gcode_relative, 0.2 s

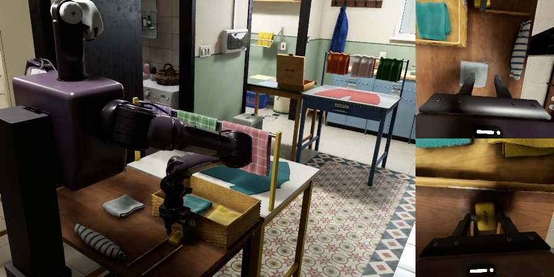R 363 -103 31, 14 0 -99, 17 -99 3, 64. L 327 179 212, 0 -19 -98, -100 -1 0, 44. Base. Camera -510 -892 839, 75 57 -34, 61 -79 3

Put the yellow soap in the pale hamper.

T1 G91 G1 X0.9 Y-0.5 Z-4.9
